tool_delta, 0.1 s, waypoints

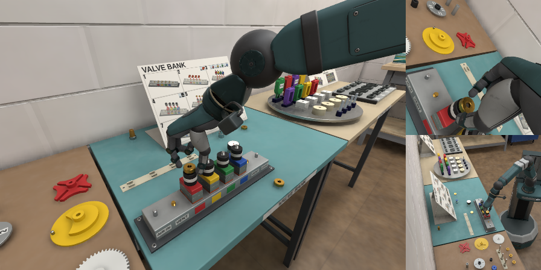R -34 241 317, 0 100 0, -90 0 43, 19, tips 15 23 125, 16 71 126, 6 43 73. Base. Camera 360, -1 47 88, 100 2 0

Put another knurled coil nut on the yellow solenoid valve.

R491504490500499499501t500499500i500501500m500500500 B500500500
